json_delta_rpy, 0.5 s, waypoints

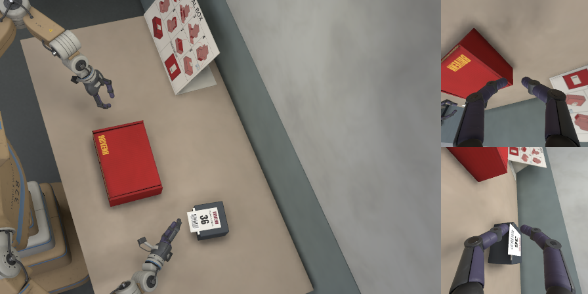R 565 -253 106, 69 69 -22, 34 -4 94, 20, tips 0 -19 146, 0 18 146. L 459 249 164, 40 -24 -88, 52 85 0, 24, tips 0 21 146, 0 -20 146. Base. Camera 284 -568 1760, 29 30 -91, 93 -33 19

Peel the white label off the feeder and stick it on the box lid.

{"right": {"position": {"x": 19.1, "y": -3.1, "z": -19.7}, "thumb": {"thumb_x": 0.0, "thumb_y": 0.2, "thumb_z": -0.6}, "index": {"index_x": 0.0, "index_y": 0.3, "index_z": 0.1}}, "left": {"position": {"x": 0.6, "y": 0.6, "z": -0.2}, "grip": 0.20, "thumb": {"thumb_x": 0.0, "thumb_y": 0.1, "thumb_z": -0.3}, "index": {"index_x": 0.0, "index_y": -0.4, "index_z": -0.2}}}
